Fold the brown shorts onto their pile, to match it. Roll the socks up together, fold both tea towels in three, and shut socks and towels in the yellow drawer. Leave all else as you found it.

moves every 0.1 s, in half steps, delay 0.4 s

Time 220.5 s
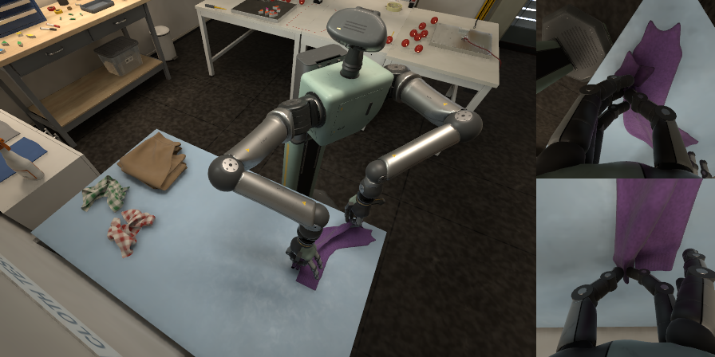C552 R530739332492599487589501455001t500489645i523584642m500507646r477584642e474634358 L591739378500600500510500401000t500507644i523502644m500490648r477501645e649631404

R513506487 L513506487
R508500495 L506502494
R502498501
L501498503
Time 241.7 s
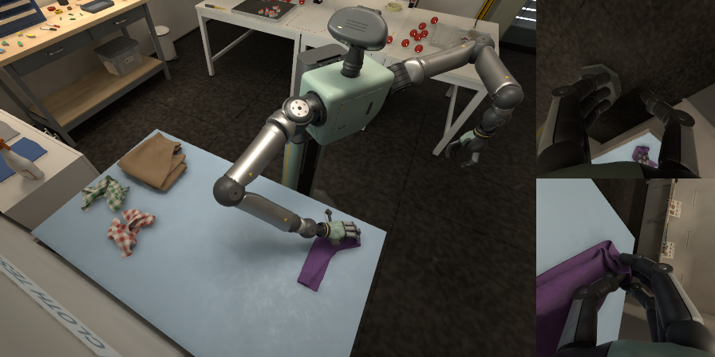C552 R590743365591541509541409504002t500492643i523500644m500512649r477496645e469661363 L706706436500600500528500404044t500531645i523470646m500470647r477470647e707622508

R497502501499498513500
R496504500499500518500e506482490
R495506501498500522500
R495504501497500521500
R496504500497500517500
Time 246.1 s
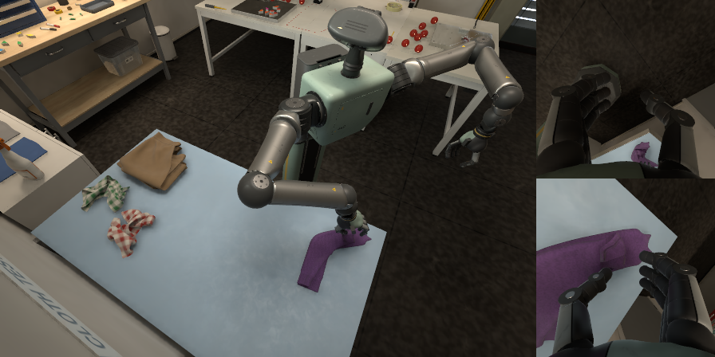C552 R587732365528596503595472510039t500471645i523528647m500528647r477528647e497636347 L706706436500600500528500404044t500531645i523470646m500470647r477470647e707622508

R526498504497500524500
R517498503497500517500
R508498502
R502498501501500503500
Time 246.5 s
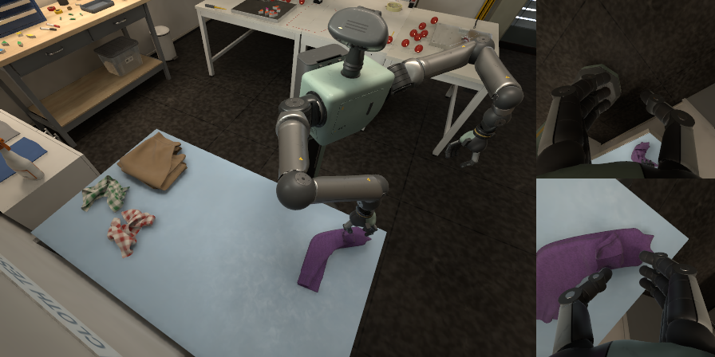C552 R592732365508600501599492511039t500471645i523528647m500528647r477528647e522630344 L706706436500600500528500404044t500531645i523470646m500470647r477470647e707622508

hold
hold
R505506503
R514514508e524504503
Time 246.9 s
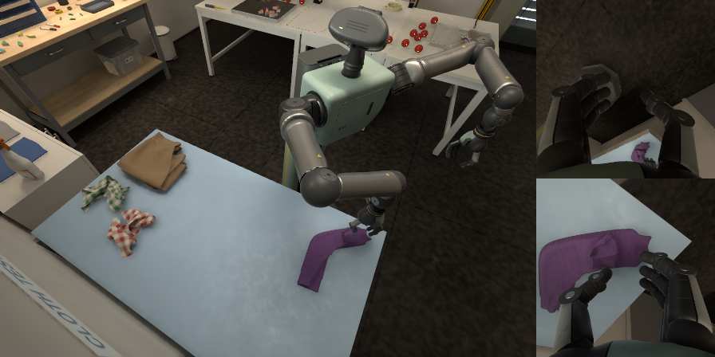C552 R595732366500600500599500510039t500471645i523528647m500528647r477528647e531629345 L706706436500600500528500404044t500531645i523470646m500470647r477470647e707622508

R522522511499500502500
R527526509
R525530508499500502500
R519532507498500503500
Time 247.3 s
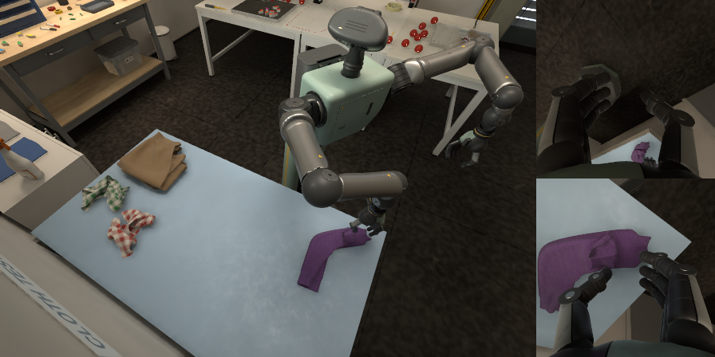C552 R597734367499600500599501511039t500471645i523528647m500528647r477528647e534630345 L706706436500600500528500404044t500531645i523470646m500470647r477470647e707622508

R514534504
R510536503500498500500
R505528503
R502520501500500500500
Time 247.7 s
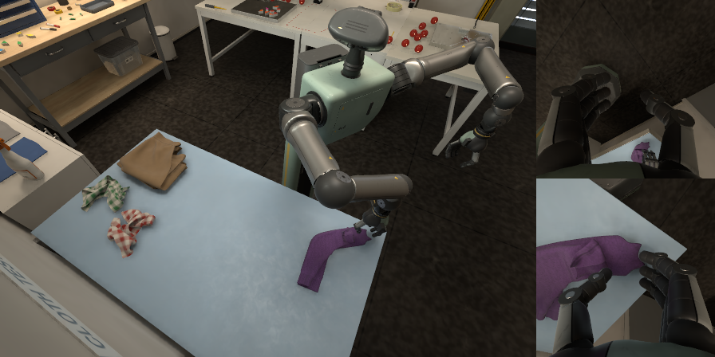C552 R602740368497600499599503510039t500471645i523528647m500528647r477528647e543634346 L706706436500600500528500404044t500531645i523470646m500470647r477470647e707622508

R500510500
hold
hold
hold
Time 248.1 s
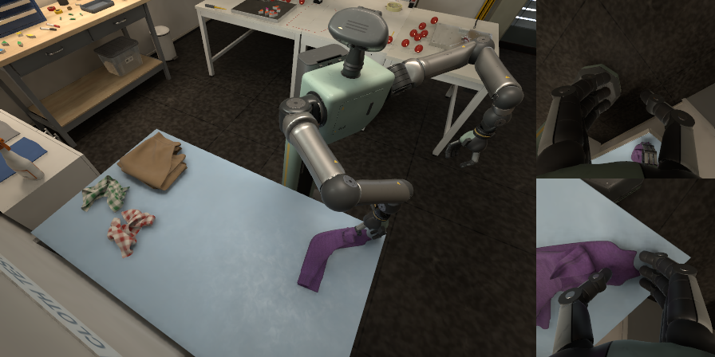C552 R604747368497600499599504511039t500471645i523528647m500528647r477528647e546638347 L706706436500600500528500404044t500531645i523470646m500470647r477470647e707622508

hold
R497502501
hold
R497504501
hold
R497502501
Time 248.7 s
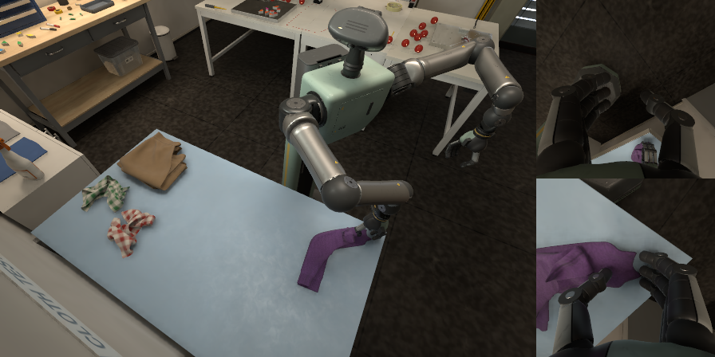C552 R604747369497600499599503511039t500471645i523528647m500528647r477528647e547639347 L706706436500600500528500404044t500531645i523470646m500470647r477470647e707622508

R497502501
R497504501
R497504501
R497504501r500499500
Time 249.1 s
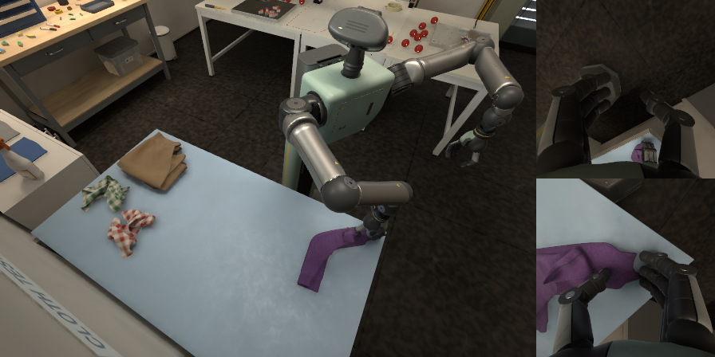C552 R604748369497600499599503511039t500471645i523528647m500528647r477528647e547639347 L706706436500600500528500404044t500531645i523470646m500470647r477470647e707622508

hold
hold
Rt500504500i500496500m500496500r500496500
R493502500t500506500i500494500m500495500r500495500
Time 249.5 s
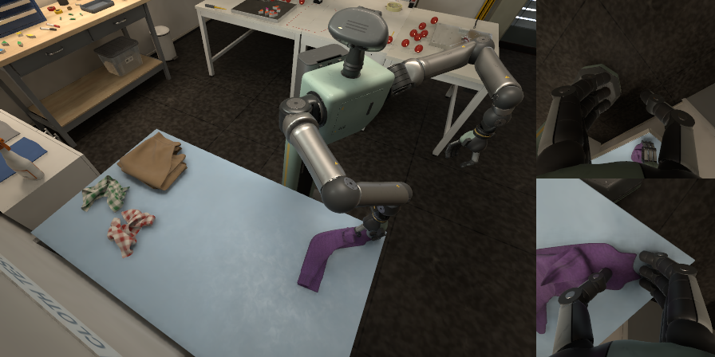C552 R604749369497600499599503511039t500471645i523527647m500528647r477527647e547640347 L706706437500600500528500404044t500531645i523470646m500470647r477470647e707622508

R488502500m500495500r500495500
R488502500t500506500i500494500m500495500r500495500
R488502500t500506500i500494500m500495500r500495500
R488502500t500506500i500494500m500495500r500495500
R489500498t500506500i500494500m500495500r500495500
R491502499t500505500i500495500m500495500r500495500
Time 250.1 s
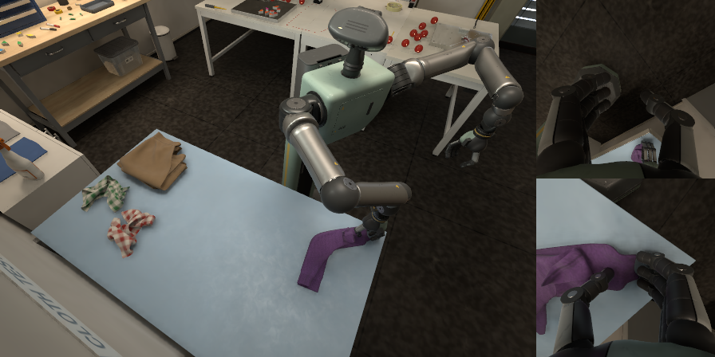C552 R603749369497600499599503511030t500476645i523522647m500523647r477523647e546640346 L706706436500600500528500404044t500531645i523470646m500470647r477470647e707622508

R491502499t500505500i500494500m500495500r500495500
R490502501t500505500i500495500m500495500r500496500
R490502501t500505500i500494500m500495500r500496500
R491502499t500505500i500494500m500495500r500496500
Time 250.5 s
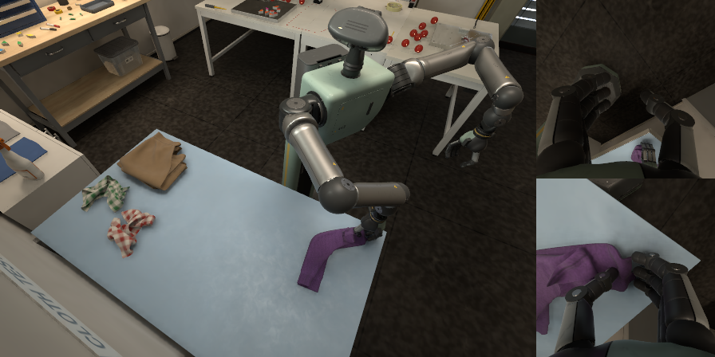C552 R602749368497600499599503511016t500483645i523515647m500517647r477516646e545640346 L706706436500600500528500404044t500531645i523470646m500470647r477470647e707622508

R491502499t500505500i500494500m500495500r500496500
R490502501t500505500i500494500m500495500r500495500
R491502499t500505500i500494500m500494500r500495500
Rt500505500i500494499m500494499r500495500
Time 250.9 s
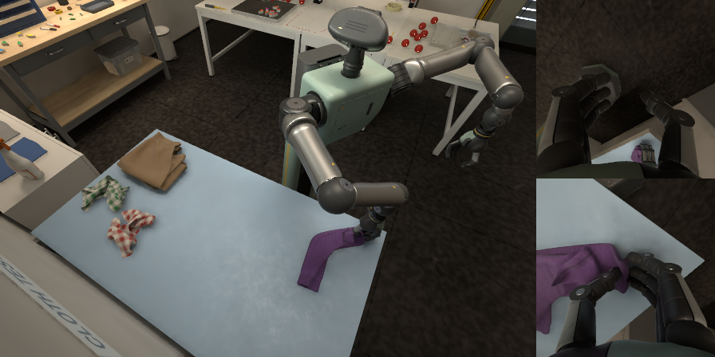C552 R601749368497600499599503511007t500487645i523510647m500512647r477512646e543640346 L706706436500600500528500404044t500531645i523470646m500470647r477470647e707622508

R495502501t500501500m500497499r500495500
Rr500495500
Rr500495500
Rt500505498m500495498r500499499
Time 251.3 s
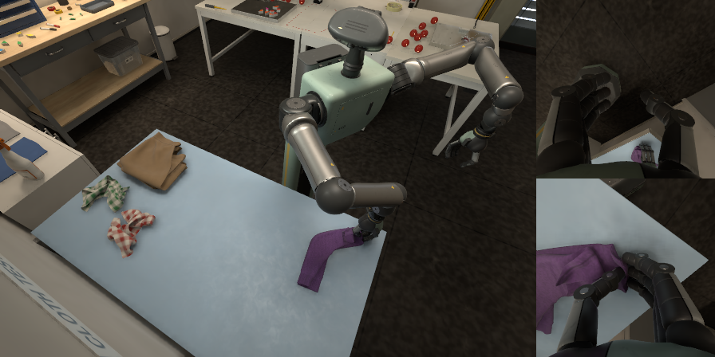C552 R600749368497600499599503511001t500491645i523503647m500510648r477508647e542640345 L706706437500600500528500404044t500531645i523470646m500470647r477470647e707622508

Rt500509496i500497498m500493497r500498498
Rt500512494i500495497m500491496r500497497
Rm500490496
R497500501
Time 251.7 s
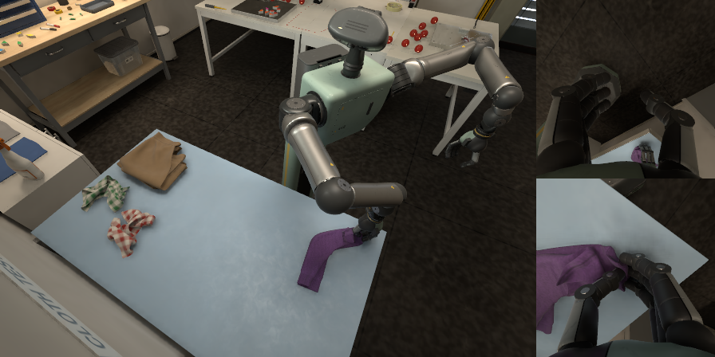C552 R599749368497600499599503511001t500491645i523501647m500510648r477503647e542640345 L706706436500600500528500404044t500531645i523470646m500470647r477470647e707622508

Rt500511495i500497499
Rr500499500
hold
R497498501
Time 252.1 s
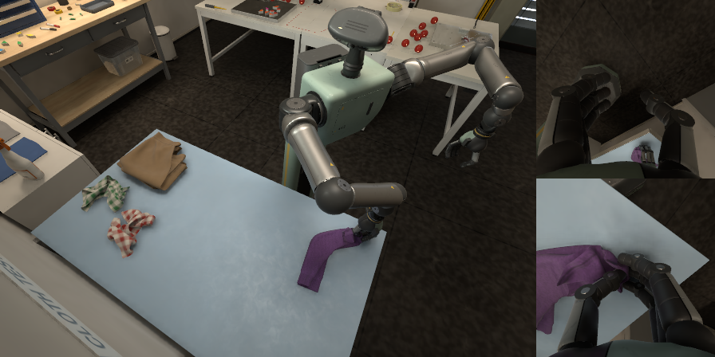C552 R599749368497600499599503511000t500493645i523497645m500511647r477500644e542640345 L706706436500600500528500404044t500531645i523470646m500470647r477470647e707622508

R496492500501500494500
R494486499502500485500
R489482498503500479500
R488480500504500474500
R486480501504500470500
R483482501504500470500
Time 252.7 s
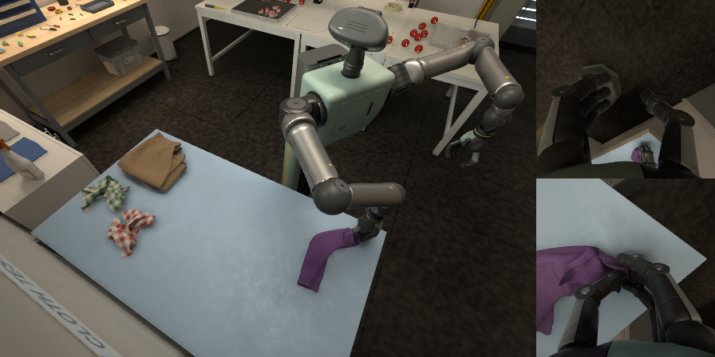C552 R599748368502600500599498511000t500493645i523497645m500511648r477500644e538640344 L706706436500600500528500404044t500531645i523470646m500470647r477470647e707622508

R481486500504500470500
R481490500504500470500
R481492500503500472500
R481494500503500472500
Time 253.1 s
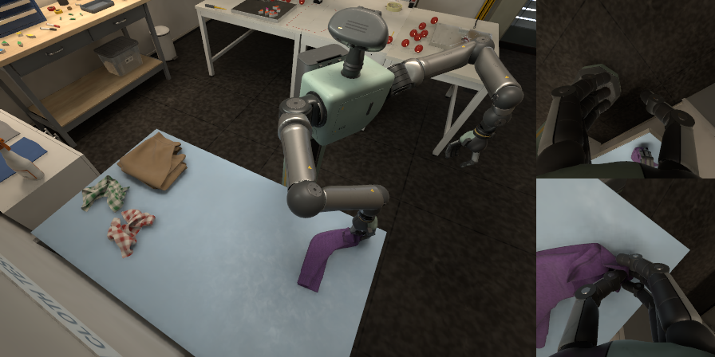C552 R596743368525597503596475511000t500493644i523496644m500511648r477500644e518641343 L706706436500600500528500404044t500531645i523470646m500470647r477470647e707623508

R479496499504500470500
R479496499504500470500e408522536
R479496499504500470500m500489496e414518539
R478496501502500469500e420518543
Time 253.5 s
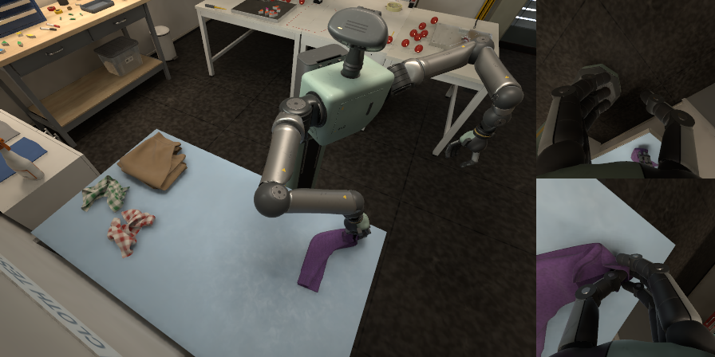C552 R593742367545589505589455510000t500493644i523496644m500511648r477500644e496646347 L706706436500600500528500404044t500531645i523470646m500470647r477470647e707623508

R477500500502500469500e427518544
R475500499504500470500e437522546
R473502498503500476500e451514538
R472504497501502482500
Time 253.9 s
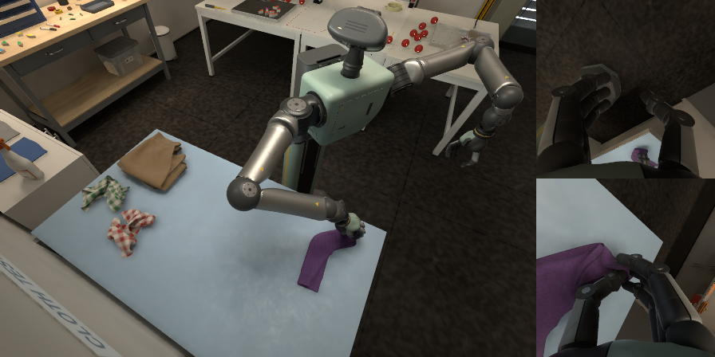C552 R590741367562578507578438508000t500494644i523496644m500512648r477499644e477650355 L706706436500600500528500404044t500531645i523470646m500470647r477470647e707623508

R471506499501500487500
R468508499501500491500
R471510499501500494500
R479508499501500494500
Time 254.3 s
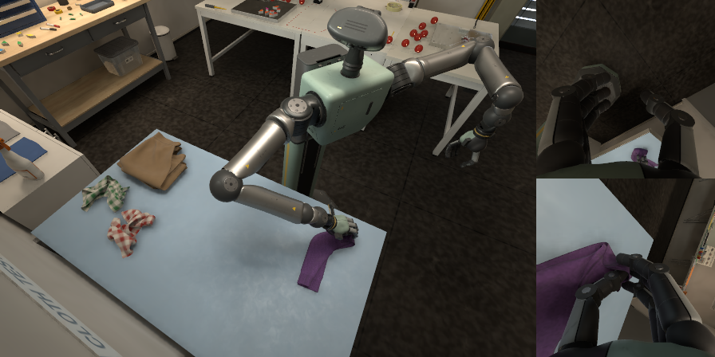C552 R584741366575566508566425507000t500494644i523496644m500512648r477500644e466653364 L706706436500600500528500404044t500531645i523470646m500470647r477470647e707622508

R488504500
hold
hold
hold
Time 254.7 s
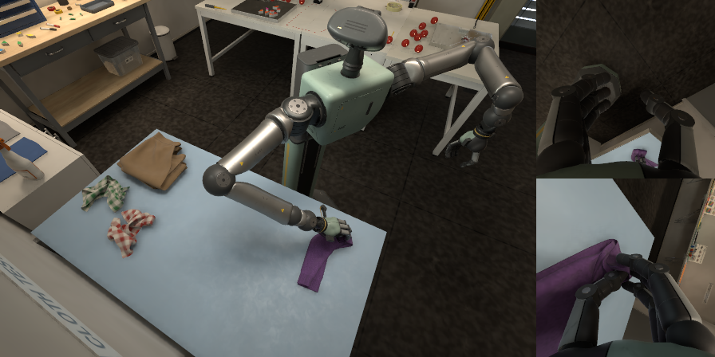C552 R579743366579561509561421506000t500494644i523496644m500512648r477500644e461653368 L706706436500600500528500404044t500531645i523470646m500470647r477470647e707622508

hold
R496502502499500502500
R495504501
R492504502500500504500
R492504502
R493502500498500503500
